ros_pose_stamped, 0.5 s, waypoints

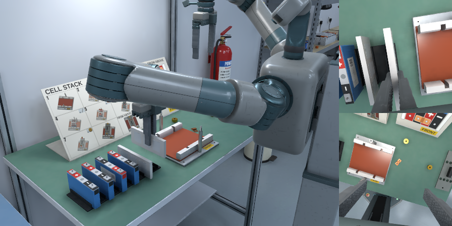R 431 -99 1228, 0 0 -100, 0 -100 0, 128. L 464 243 953, 0 0 -100, -16 -99 0, 12. Base. Camera -142 1063 1510, 49 -77 -40, -84 -54 1
right_pose: {position: {x: 0.4305, y: -0.0994, z: 1.2278}, orientation: {x: 1.000, y: 0.000, z: -0.001, w: 0.001}}
right_gripper: {position: 0.1280}
left_pose: {position: {x: 0.4642, y: 0.2433, z: 0.9534}, orientation: {x: -0.997, y: 0.080, z: 0.000, w: 0.001}}
left_gripper: {position: 0.0116}
base: {forward: 0.0000, left: 0.0000, turn_left: 0.000}

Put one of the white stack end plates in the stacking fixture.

right_pose: {position: {x: 0.4309, y: -0.1018, z: 1.2273}, orientation: {x: 1.000, y: 0.000, z: -0.001, w: 0.000}}
left_pose: {position: {x: 0.4437, y: 0.1155, z: 0.9785}, orientation: {x: -0.996, y: 0.080, z: 0.025, w: 0.004}}
left_gripper: {position: 0.0000}
base: {forward: -0.0001, left: 0.0001, turn_left: 0.001}
